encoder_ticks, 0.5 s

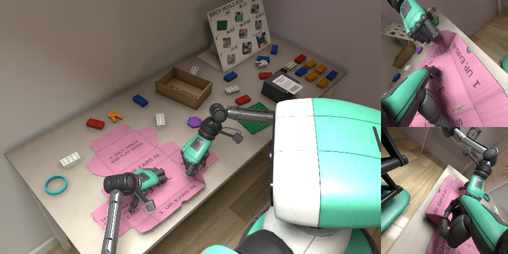R joints 50 51 -53 107 92 -71 -47, 416 -113 52, -5 1 -100, 0 100 1, 0, tips 19 40 105, 19 54 107, 7 45 64, -10 43 57, -22 41 52. L joints 45 33 -49 96 70 -67 -43, 478 45 3, 8 0 -100, -13 99 -1, 96, tips 14 29 113, 20 -122 114, 3 -124 113, -13 -122 111, -28 -117 92. Torso joints 243. Base. Camera 8 378 945, 46 -51 -73, -70 -71 5
2616,2631,1448,3270,3094,1238,1512,0,19,40,105,19,54,107,7,45,64,-10,43,57,-22,41,52,2556,2426,1488,3144,2843,1291,1562,96,14,29,113,20,-122,114,3,-124,113,-13,-122,111,-28,-117,92,243,0,0,2048

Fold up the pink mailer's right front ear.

2688,2495,1427,3017,3140,1130,1445,0,21,58,93,23,37,95,6,45,64,-10,43,57,-21,41,52,2556,2417,1475,3121,2833,1288,1557,96,16,21,117,21,-116,117,4,-121,116,-12,-122,111,-28,-118,91,242,0,0,2048
